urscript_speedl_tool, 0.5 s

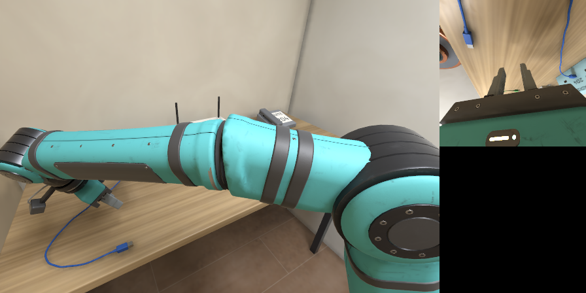R -279 408 393, 26 89 38, -81 -1 59, 32. Camera 498, 1 51 86, 100 -2 0

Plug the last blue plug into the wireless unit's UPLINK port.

speedl(in_tool([0.096, -0.107, 0.008, 0.29, 0.01, 0.54]), a=5)
rq_move(181)
